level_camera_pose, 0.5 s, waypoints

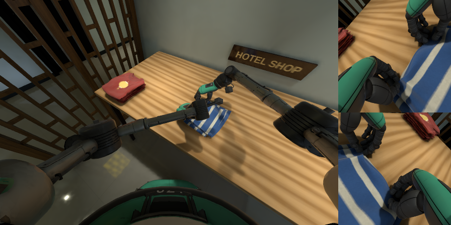R 201 512 460, 2 99 -10, -97 4 23, 8, tips 16 40 122, 21 63 125, 4 64 124, -13 61 122, -27 63 109. L 104 511 348, 11 99 -1, 40 -5 -91, 0, tips 18 -48 119, 21 -61 125, 4 -60 124, -12 -59 122, -28 -61 109. Base. Head 0 48. Camera 1327, 0 80 60, 100 0 0
R550628365502599490403504523008t500500500i500500500m500500500r500500500l500500500 L526628337511599499540495409000t500500500i500500500m500500500r500500500l500500500 B500500500 E500500

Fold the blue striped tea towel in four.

R552629365503599490403505523000t502522490i499485495m500491498r500497500l500498500 L526629336511599498540494409000t501485493i498516494m501507498r500503500l500503500
